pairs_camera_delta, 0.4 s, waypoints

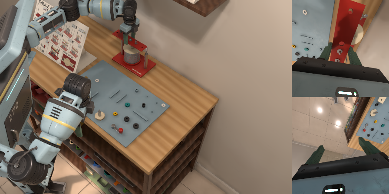R -238 92 1273, -5 63 77, 15 -76 63, 110. L -91 -320 1853, -5 64 77, 63 -58 52, 50. Base. Camera 1450, 5 -63 -77

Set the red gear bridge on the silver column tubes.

R: position x=+0 y=+0 z=+0 | L: position x=+26 y=-13 z=+50 grip=-9 | base forward=+0 left=+0 turn_left=+0.0
